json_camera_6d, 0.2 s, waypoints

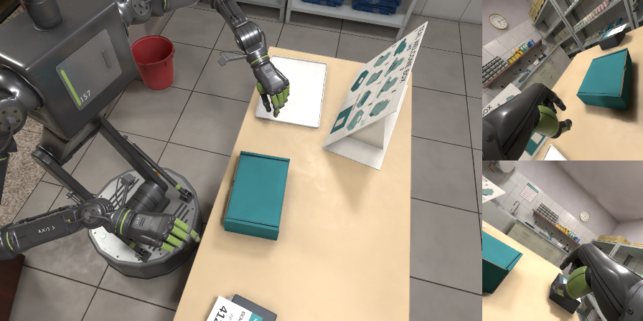R -122 187 845, 69 53 50, 68 -23 -70, 16, tips 15 25 124, 15 68 125, 7 43 74, -9 40 66, -21 39 60. L 93 -150 1065, 16 74 65, -52 -50 70, 10, tips 15 -29 125, 16 -65 125, 6 -43 74, -10 -40 66, -22 -39 60. Base. Camera 1759, 0 -55 -83
{"right": {"position": [-0.122, 0.187, 0.845], "rotation": [0.256, -0.819, 0.513, 0.675, -0.228, -0.701], "gripper": 0.016, "thumb": [0.015, 0.025, 0.124], "index": [0.015, 0.068, 0.125], "middle": [0.007, 0.043, 0.074], "ring": [-0.009, 0.040, 0.066], "little": [-0.021, 0.039, 0.060]}, "left": {"position": [0.093, -0.150, 1.065], "rotation": [-0.840, 0.450, -0.304, -0.518, -0.496, 0.697], "gripper": 0.010, "thumb": [0.015, -0.029, 0.125], "index": [0.016, -0.065, 0.125], "middle": [0.006, -0.043, 0.074], "ring": [-0.010, -0.040, 0.066], "little": [-0.022, -0.039, 0.060]}, "base": [0.000, 0.000, 0.000]}

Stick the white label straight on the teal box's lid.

{"right": {"position": [-0.162, 0.259, 0.809], "rotation": [0.454, -0.790, 0.411, 0.480, -0.172, -0.860], "gripper": 0.016, "thumb": [0.015, 0.025, 0.124], "index": [0.015, 0.068, 0.126], "middle": [0.007, 0.043, 0.074], "ring": [-0.010, 0.040, 0.066], "little": [-0.021, 0.039, 0.060]}, "left": {"position": [0.081, -0.142, 1.055], "rotation": [-0.874, 0.402, -0.274, -0.465, -0.523, 0.715], "gripper": 0.011, "thumb": [0.015, -0.028, 0.125], "index": [0.015, -0.065, 0.126], "middle": [0.006, -0.043, 0.074], "ring": [-0.010, -0.041, 0.066], "little": [-0.021, -0.038, 0.059]}, "base": [0.000, 0.000, 0.000]}
